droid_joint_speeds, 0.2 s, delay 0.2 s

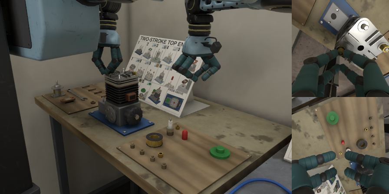R joints 80 68 -89 127 -98 85 89, 382 -234 195, 0 1 -100, -87 50 0, 14, tips 19 -15 109, 19 15 109, -19 15 109, -19 -15 109. L joints 101 36 -111 122 -80 70 19, 329 76 194, -16 -6 -99, 45 -89 -2, 7, tips 19 12 130, 19 -11 131, -19 -6 131, -19 4 131. Torso joints 843. Base. Camera -278 -561 412, 74 57 -34, 61 -79 0

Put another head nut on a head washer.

[0.00, 0.00, 0.00, 0.00, 0.00, 0.00, 0.00, 0.87, 0.000, 0.000, 0.000, 0.000, 0.000, 0.000, 0.000, 0.000, 0.000, 0.000, 0.000, 0.000, 0.00, -0.13, 0.01, 0.01, -0.19, 0.27, -1.97, 1.00, 0.000, 0.000, 0.000, 0.000, 0.000, 0.000, 0.000, 0.000, 0.000, 0.000, 0.000, 0.000, 0.000, 0.000, 0.000, 0.00]
